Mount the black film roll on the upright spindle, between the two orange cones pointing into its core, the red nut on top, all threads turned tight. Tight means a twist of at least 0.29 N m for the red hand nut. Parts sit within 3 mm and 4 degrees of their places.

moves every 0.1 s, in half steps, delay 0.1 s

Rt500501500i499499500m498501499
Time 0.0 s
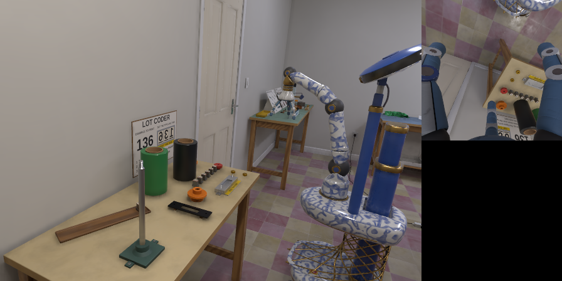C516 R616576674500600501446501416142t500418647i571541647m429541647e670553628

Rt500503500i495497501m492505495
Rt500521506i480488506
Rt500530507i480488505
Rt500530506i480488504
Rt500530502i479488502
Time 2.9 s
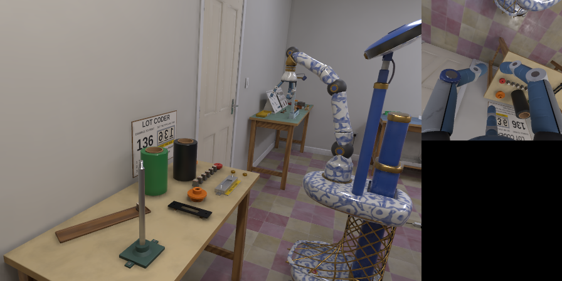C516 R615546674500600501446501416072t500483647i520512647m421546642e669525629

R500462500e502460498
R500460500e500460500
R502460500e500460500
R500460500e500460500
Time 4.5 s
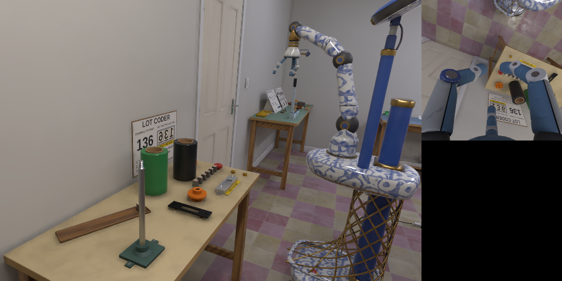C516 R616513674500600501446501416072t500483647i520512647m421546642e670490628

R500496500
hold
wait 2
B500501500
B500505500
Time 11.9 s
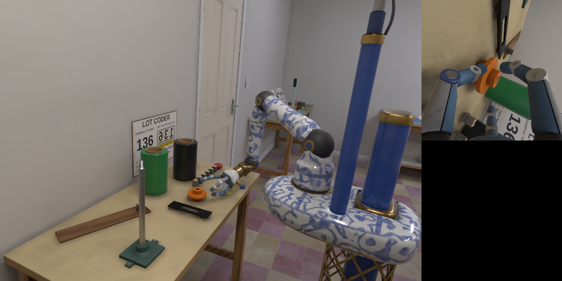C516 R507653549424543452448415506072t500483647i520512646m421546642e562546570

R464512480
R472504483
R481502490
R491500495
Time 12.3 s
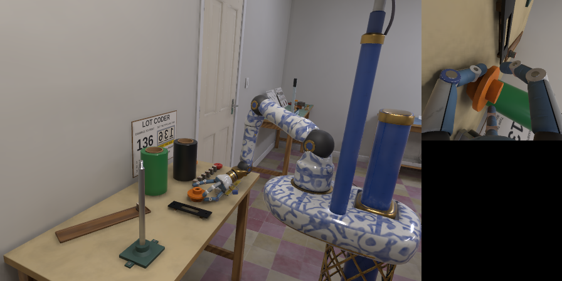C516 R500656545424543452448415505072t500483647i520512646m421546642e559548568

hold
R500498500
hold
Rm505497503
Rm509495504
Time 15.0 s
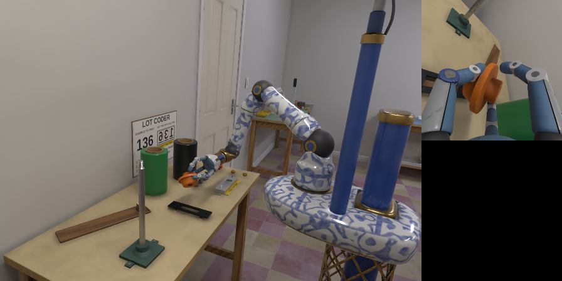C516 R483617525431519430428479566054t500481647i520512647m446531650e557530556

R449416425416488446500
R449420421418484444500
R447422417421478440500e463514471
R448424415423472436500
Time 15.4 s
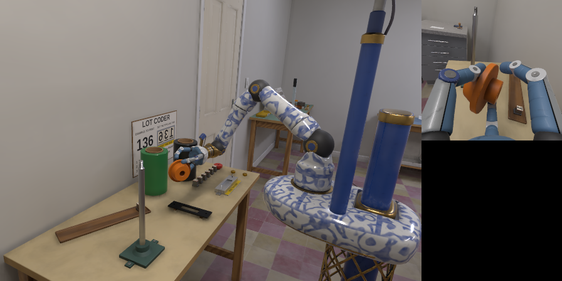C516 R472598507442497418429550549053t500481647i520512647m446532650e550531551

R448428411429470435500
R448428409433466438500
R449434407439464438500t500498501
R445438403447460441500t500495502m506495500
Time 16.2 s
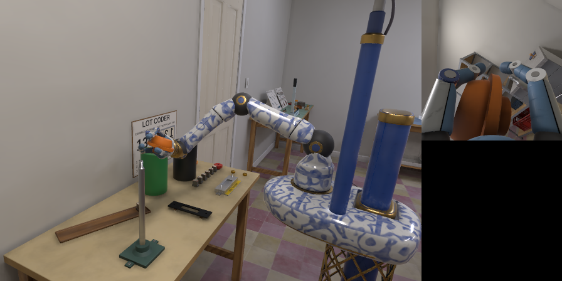C516 R449569465472461412505591458040t500479648i520512647m464519650e530547531

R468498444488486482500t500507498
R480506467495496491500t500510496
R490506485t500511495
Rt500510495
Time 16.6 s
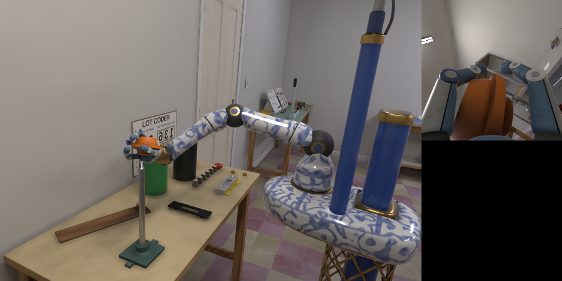C516 R443569454475456413520585452036t500483647i520512647m467518650e526554525

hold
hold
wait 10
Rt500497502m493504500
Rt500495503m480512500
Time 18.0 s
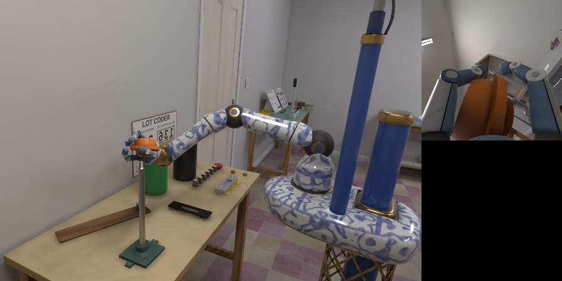C516 R442569454475457414519585451035t500485645i520512646m467519650e526554525

Rt500493503m480511500
Rm480511498
Rt500500499m479511495
Rt500503498m484509496
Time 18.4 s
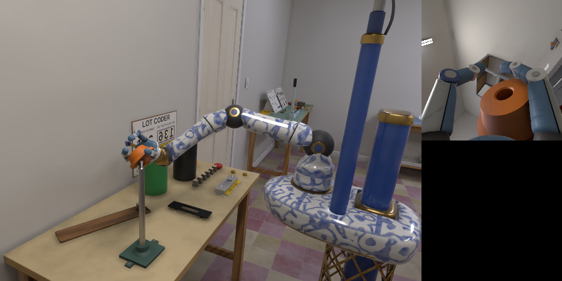C516 R442569454475457414519585452056t500478648i520512647m446531650e526554525

Rt500504498i499499500m491505498
Ri498499500m496503500
Rm497502500
Ri498499500m497502500
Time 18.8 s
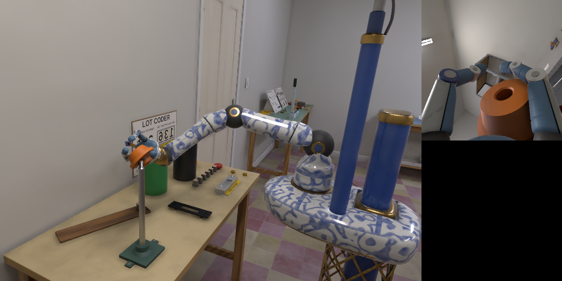C516 R442569454475457413519585452063t500482646i520511647m433539647e526554525

Rm496502499
Ri499500500m495503499
Rm503498500
Ri500502500m512493504
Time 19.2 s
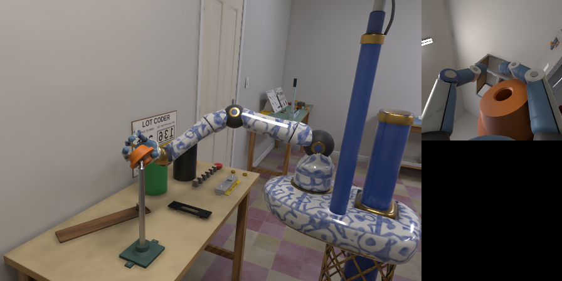C516 R442569454475457413519585452066t500482646i519511647m428542646e526554525

Rm520488506
Ri501503500m520488505
Ri501502499m520488503
Ri501500499m515492501
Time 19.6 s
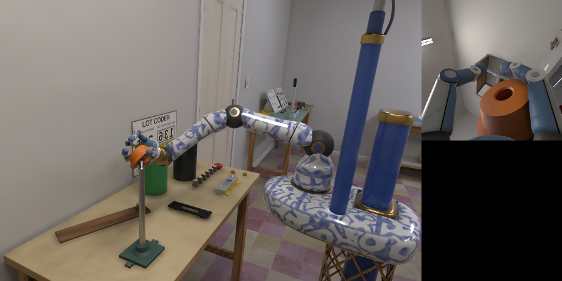C516 R442569454475457413519585452050t500482646i520513647m450528652e526554525

Ri500498499m511494499
Ri499497500m509495498
Ri498496500m507496498
Ri497496501m508496497
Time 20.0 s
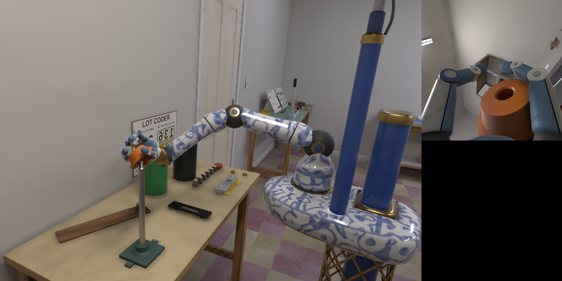C516 R443569454475457413520585452041t500482646i521511646m462522651e526554525

Ri496497501m509495497
Ri495499501m511495497
Ri494501500m513494496
Ri494503499m516495496
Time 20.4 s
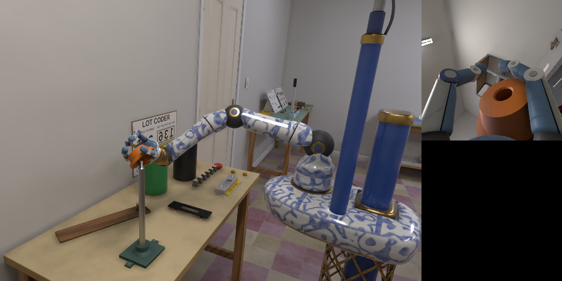C516 R443569454475457413520585452037t500482646i520509648m465518648e526554525

R500490500i493505497m518495495
R500482502502500500500
R502476500505504505500e504474497
R504472498507508511500
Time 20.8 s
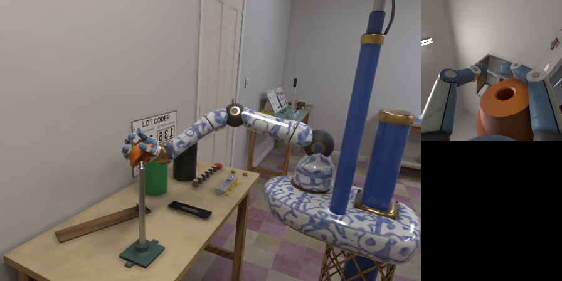C516 R442566454474458413517586453035t500482646i519515646m468516646e527551525

R507472495510510515500
R507472495514512518500
R509472493515514522500
R509474489517516524500
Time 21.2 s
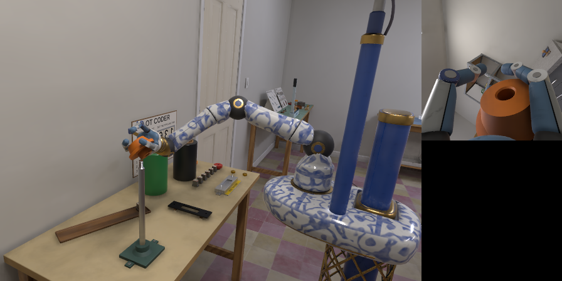C516 R444560452472462412501592460035t500482646i519515646m468516646e530543525

R510478485519516526500
R510484483519516526500
R510488481519516524500i501495500m503502500
R513490479519516524500i502492501m505503500
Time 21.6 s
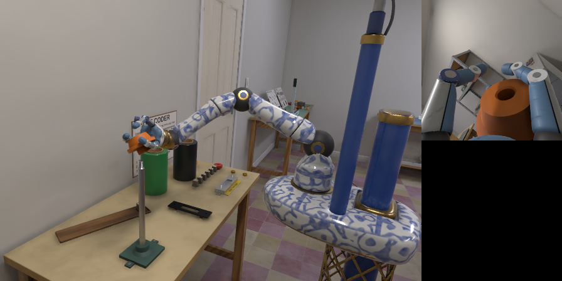C516 R446557449468469411478594475036t500482646i520514646m468516646e533535524

R513494479519516526500i502489501m507504500
R511498479517518526500i499491501m511503499
R511502479517518526500i494495500m514500498
R511504479519516524500i489503499m516496497
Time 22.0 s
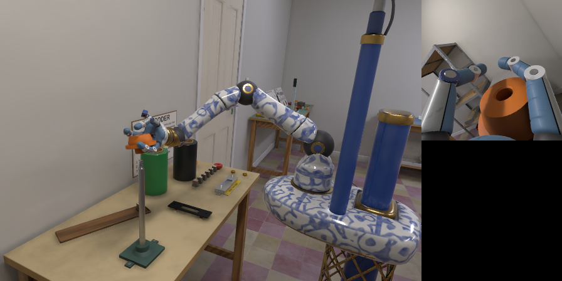C516 R448557444462474411457590492038t500482646i525504648m468521647e536529523

R508504481517514522500
R506506483515514522500
R506504487512512518500i496508497m505494498
R505504491509508511500i496511497m508491497
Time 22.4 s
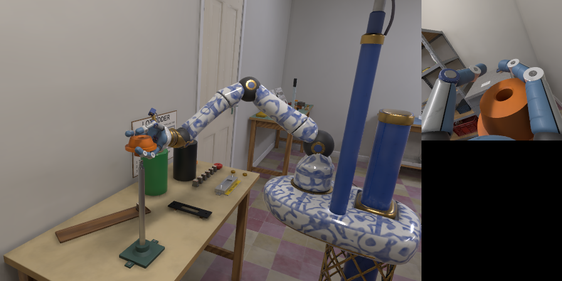C516 R449558441456477413443582507036t500482646i521509647m467519647e538525521

Ri497513496m511490496
Ri497508497m515493496
Ri497499499m516497496
Ri498489502m516503498
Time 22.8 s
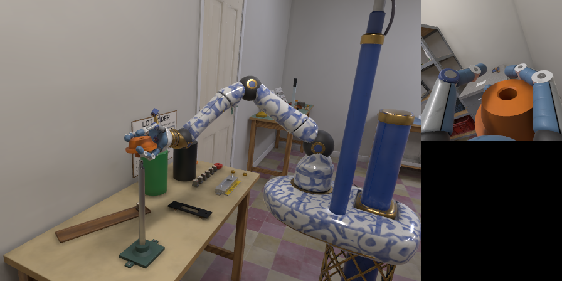C516 R449559440456478413441580510036t500482646i519521644m471511645e538525521

hold
hold
R502500500505500509500i496494500m498506501
R502502500510500515500i493494499m497507500
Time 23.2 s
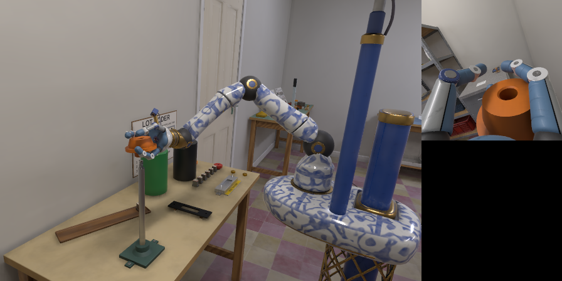C516 R450559440456478413439579511035t500482646i522511647m471516647e538525521

R502506500510500517500i491495499m497507500
R504508500508500515500i491498499m502504499
R502514500507500511500i497502499m505498498
R502518500i503504500m503495499
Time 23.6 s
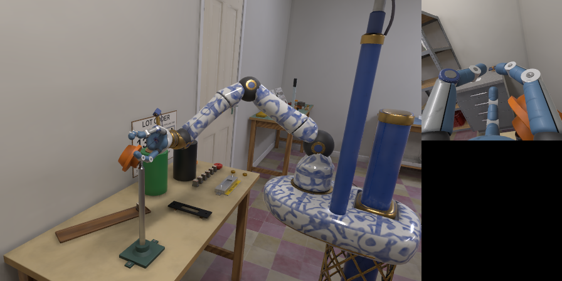C516 R450561440459479411431570516031t500482646i513508646m469522646e537526521

R500520500502500502500i506504500m502495500
R500522500i505503501e493508495
R500526500i503501501
R500526500
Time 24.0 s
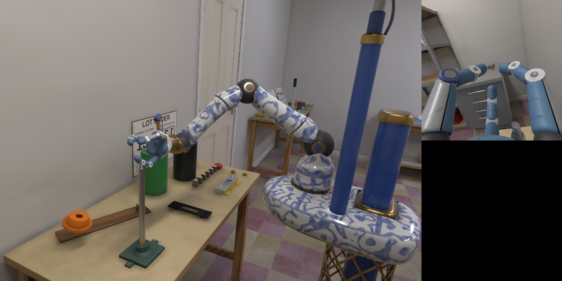C516 R450566440459479411430570516033t500482646i519511646m471518646e535529520

R500526502i501500500
R500526502m500499500
R500528500
R500530500
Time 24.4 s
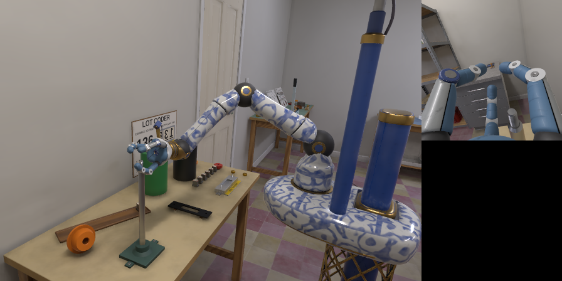C516 R450572440459479411430570516033t500482646i519511646m471517646e533532521

R500534500
R500536500
R500538500
R500536500
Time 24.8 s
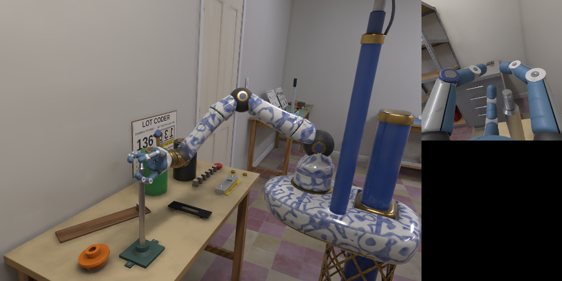C516 R450580440459479411430570516033t500482646i519511646m471517646e531538521

R500532500
R500524500
R502516500
R502510500
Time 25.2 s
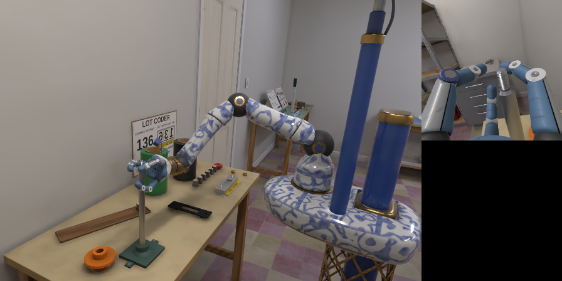C516 R450586440459479411430570516033t500482646i519511646m471517646e529542521

R500506500
hold
hold
hold
Rm483510501
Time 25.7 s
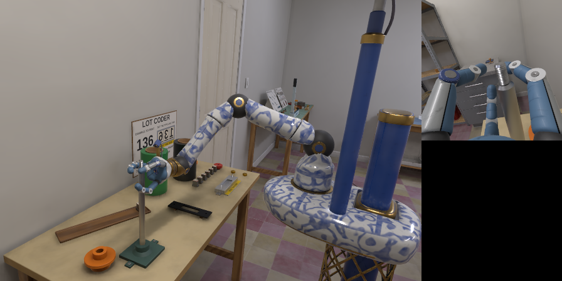C516 R450587440459479411430570516033t500482646i519511646m471517646e529543521

Rm481511501
Rm481511501
Rm480511498
Rm483510498
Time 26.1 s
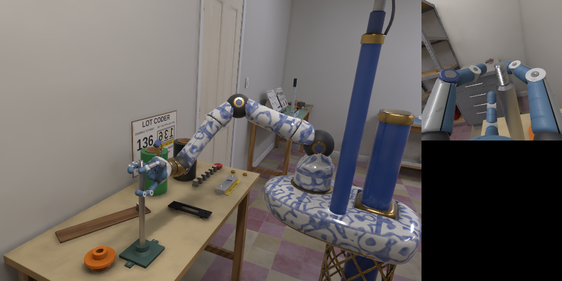C516 R450587440459479411430570516049t500482646i519511646m450529648e529543521

Rm486508498
Rm490506499
Rm493504499
Rm493504499
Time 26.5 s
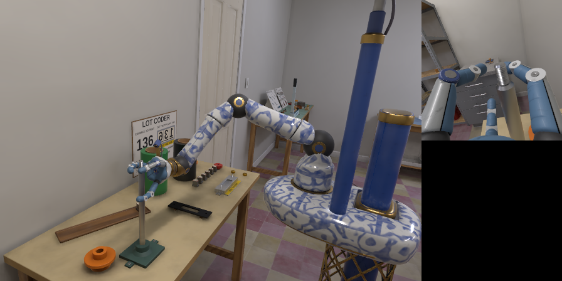C516 R450587440459479411430570516061t500482646i519511646m435537646e529543521

Rm493504499
Rm494504499
Rm494504498
R500496500m494504498
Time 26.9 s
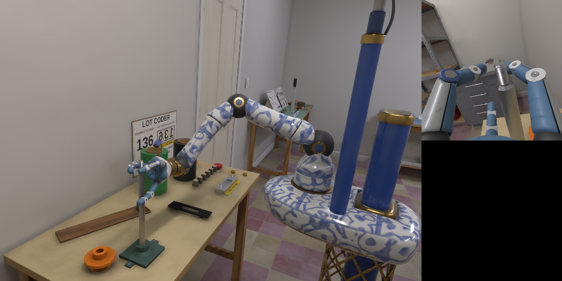C516 R450587440459479411430570516067t500482646i519511646m427542644e529543521

R500478500m494503498
R502456500m495503498
R502426500
R502398500
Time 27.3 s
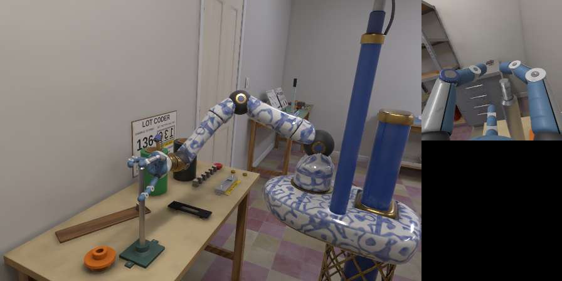C516 R450577440459479411430570516071t500482646i519511646m421546642e532536521

R502380498e541424491
R503376504e546426489
R509390529
R517414562
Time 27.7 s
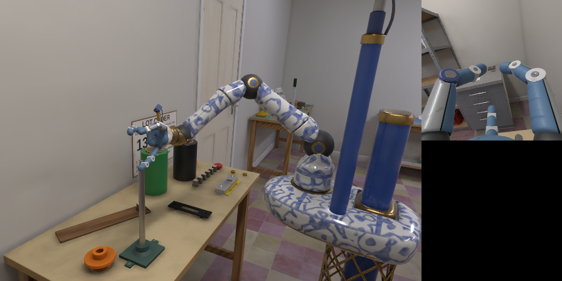C516 R451551443459480411430570516072t500482646i520511646m421546642e542520521

R525458594
R533498615500500502500
R536526621502502504500
R538538619505504507500
